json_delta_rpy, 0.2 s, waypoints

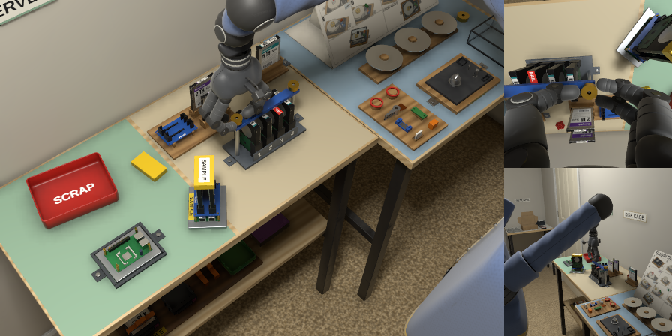R 683 213 125, 1 0 -100, 5 100 0, 25, tips 0 -25 158, 15 22 160, -15 23 160. Camera -95 732 1170, 50 -36 -79, -58 -81 0

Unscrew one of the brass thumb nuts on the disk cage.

{"arm": {"position": {"x": -1.3, "y": 0.5, "z": -1.0}, "rotation": {"roll": 0.1, "pitch": 0.1, "yaw": -25.4}, "thumb": {"thumb_x": 0.0, "thumb_y": 0.2, "thumb_z": 0.1}, "index": {"index_x": 0.0, "index_y": -0.3, "index_z": -0.1}, "middle": {"middle_x": 0.0, "middle_y": -0.5, "middle_z": -0.1}}}
